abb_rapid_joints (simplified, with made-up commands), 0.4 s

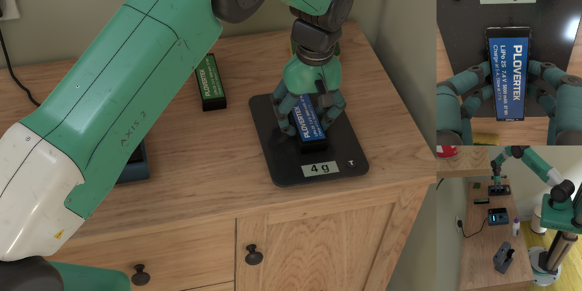R joints 29 60 74 0 46 -139, 583 -292 36, 0 0 -100, -34 94 0, 40, tips 18 -27 146, 18 28 146, -18 28 146, -18 -28 146. Torso joints 821. Camera -158 -265 805, 65 11 -75, 16 -99 -1
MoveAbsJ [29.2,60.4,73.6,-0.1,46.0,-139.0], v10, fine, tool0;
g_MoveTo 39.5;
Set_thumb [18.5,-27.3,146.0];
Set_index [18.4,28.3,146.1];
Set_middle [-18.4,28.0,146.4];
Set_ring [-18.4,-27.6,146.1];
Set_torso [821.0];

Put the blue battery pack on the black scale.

MoveAbsJ [29.2,60.5,73.6,-0.1,45.9,-139.0], v10, fine, tool0;
g_MoveTo 46.8;
Set_thumb [18.5,-31.6,146.2];
Set_index [18.4,32.9,146.3];
Set_middle [-18.4,32.7,146.8];
Set_ring [-18.4,-31.7,146.5];
